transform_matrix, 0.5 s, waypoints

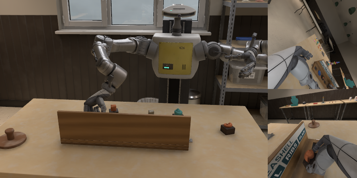R 867 -319 68, 59 17 -79, 4 -98 -19, 26, tips 14 20 134, 17 74 135, 7 49 68, -11 47 61. L 536 289 258, 48 -88 -6, -79 -46 41, 104, tips 9 10 133, 25 -112 135, 6 -113 135, -11 -113 131. Base. Camera 1819 17 601, -92 -16 -36, -17 99 -1
right matrix: 0.804 0.037 0.593 0.867 -0.083 -0.981 0.174 -0.319 0.589 -0.189 -0.786 0.068; gripper: 0.026; thumb: 0.014 0.020 0.134; index: 0.017 0.074 0.135; middle: 0.007 0.049 0.068; ring: -0.011 0.047 0.061
left matrix: 0.386 -0.790 0.477 0.536 0.144 -0.459 -0.877 0.289 0.911 0.407 -0.064 0.258; gripper: 0.104; thumb: 0.009 0.010 0.133; index: 0.025 -0.112 0.135; middle: 0.006 -0.113 0.135; ring: -0.011 -0.113 0.131
base: 0.000 0.000 0.000

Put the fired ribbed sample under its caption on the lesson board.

right matrix: 0.801 0.038 0.598 0.870 -0.088 -0.980 0.181 -0.319 0.593 -0.197 -0.781 0.056; gripper: 0.010; thumb: 0.014 0.036 0.131; index: 0.018 0.059 0.131; middle: 0.007 0.048 0.067
left matrix: 0.386 -0.790 0.477 0.536 0.143 -0.459 -0.877 0.289 0.911 0.406 -0.064 0.258
